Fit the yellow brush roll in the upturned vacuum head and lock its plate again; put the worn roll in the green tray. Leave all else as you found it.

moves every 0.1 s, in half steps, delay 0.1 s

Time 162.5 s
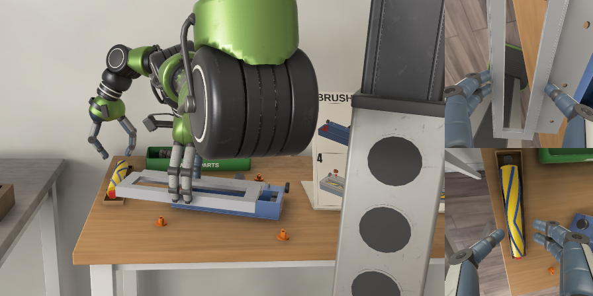C517 R433592546517598502598483509041t500471645i512529646m488528646e514518503 L486579456500600500522500597077t500547645i512453647m488453647e505519356

hold
Rt500499500
hold
hold
R502500499
R503500501
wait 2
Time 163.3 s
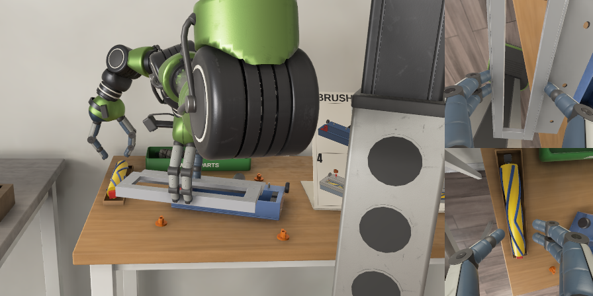C517 R433593546517599501598483508042t500470646i512529647m488528647e514518503 L486579456500600500522500597077t500547645i512453647m488453647e505519356

hold
hold
R499514498501500496500
R495530498501500491500
R493546498502500489500
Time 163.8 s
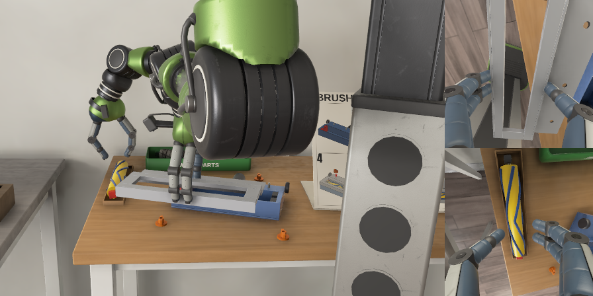C517 R433593546517599501598483508042t500470646i512529647m488528647e514518503 L486579456500600500522500597077t500547645i512453647m488453647e505519356

R495552498502502489500
R500552500
R506548500
R510544499
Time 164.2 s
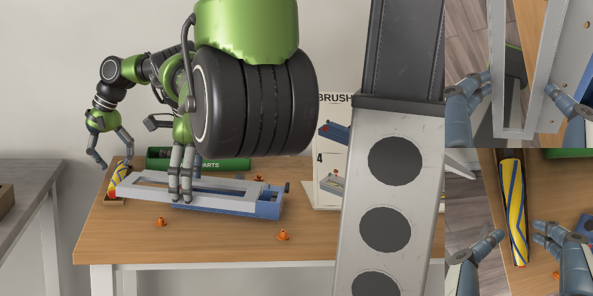C517 R432600546523597502597477507042t500470646i512529647m488528647e508515506 L486579456500600500522500597077t500547645i512453647m488453647e505519356

R511538500
R508526499
hold
hold
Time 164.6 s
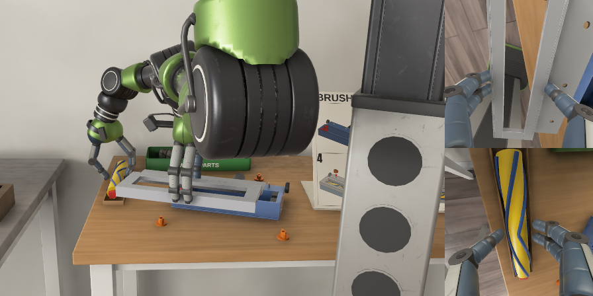C517 R433607546523597502597477507042t500470646i512529647m488528647e506514507 L486579456500600500522500597077t500547645i512453647m488453647e505519356

hold
hold
Rt500505500i500495500m500495500
hold
Rt500506500i500494500m500495500
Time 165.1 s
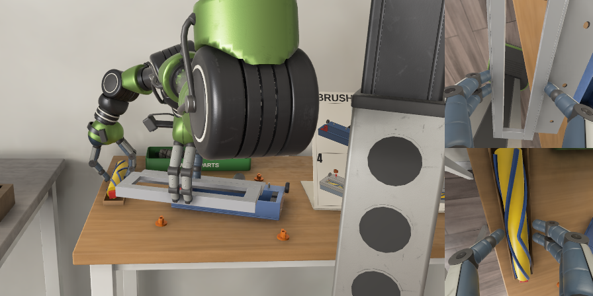C517 R433608546523597502597477507041t500470646i512528647m488528647e506514507 L486579456500600500522500597077t500547645i512453647m488453647e505519356

Rt500506500i500494500m500495500
Rt500501500i500494500m500495500
Rt500505499i500496499m500496499
Rt500515494i500489496m500489496
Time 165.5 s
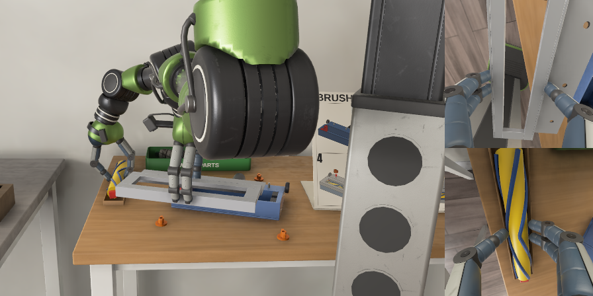C517 R433608546523597502597477507031t500475646i512523647m488523647e506514507 L486579456500600500522500597077t500547645i512453647m488453647e505519356

Rt500525489i500483493m500483493
R502496499t500528487i500480492m500480492
R502476499
R502450499500498500500t500525489i500479492m500479492
